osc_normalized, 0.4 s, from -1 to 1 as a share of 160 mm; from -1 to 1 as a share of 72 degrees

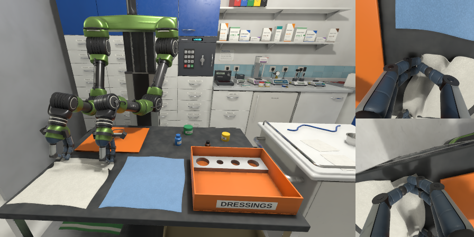R 648 -170 894, -1 0 -100, -99 15 1, 0, tips 0 -9 140, 12 -7 143, -12 -5 142. L 660 24 895, -1 0 -100, 100 3 -1, 0, tips 0 14 142, 12 4 143, -12 3 144. Base. Camera 1199 323 1318, -92 -2 -39, -3 100 1

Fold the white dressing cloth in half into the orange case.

[0.024, 0.000, 0.080, 0.000, 0.000, 0.000, 1.00, 0.000, 0.000, 0.000, 0.000, 0.000, 0.000, 0.000, 0.000, 0.000, 0.029, -0.004, 0.087, 0.000, -0.009, 0.008, 1.00, 0.000, 0.000, 0.000, 0.000, 0.000, 0.000, 0.000, 0.000, 0.000, 0.000, 0.000, 0.000]
